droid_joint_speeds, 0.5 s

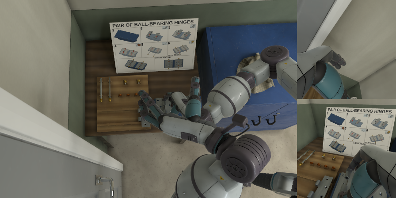R joints 42 50 -53 123 7 -99 133, 623 -259 124, 48 17 -86, 34 -94 0, 35, tips 22 20 153, 22 96 155, 8 56 79. L joints 80 0 -32 121 20 -111 116, 616 -146 707, 43 -82 -37, -85 -51 15, 119, tips 21 14 152, 30 -130 154, 6 -130 154. Torso joints 550. Base. Camera 602 88 1385, 8 -27 -96, -96 -29 0

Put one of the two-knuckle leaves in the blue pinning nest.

[-0.30, 0.39, 0.03, 0.42, 0.00, 0.00, 0.22, 0.83, 0.000, 0.000, 0.000, 0.000, 0.000, 0.000, 0.000, 0.000, 0.000, 0.00, 0.00, 0.00, 0.00, 0.00, 0.00, 0.00, 0.00, 0.000, 0.000, 0.000, 0.000, 0.000, 0.000, 0.000, 0.000, 0.000, 0.000, 0.000, 0.000, 0.000]
